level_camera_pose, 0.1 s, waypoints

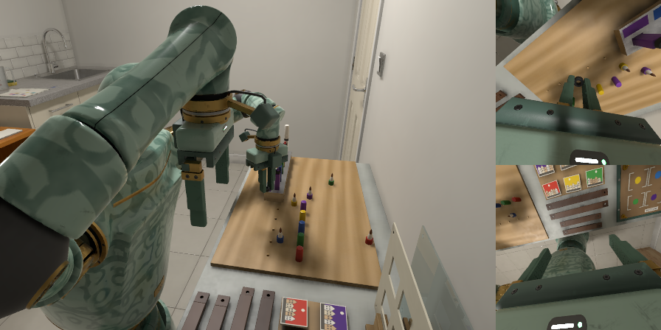R -55 249 416, 0 100 0, -19 0 -98, 110. L 52 457 806, 1 100 -1, 83 0 55, 16. Base. Camera 590, 0 43 90, 100 1 0
R486562354500600500481500402110 L513614451501600499583500555016 B500500500

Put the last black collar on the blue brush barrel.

L518610469501600499583500556014
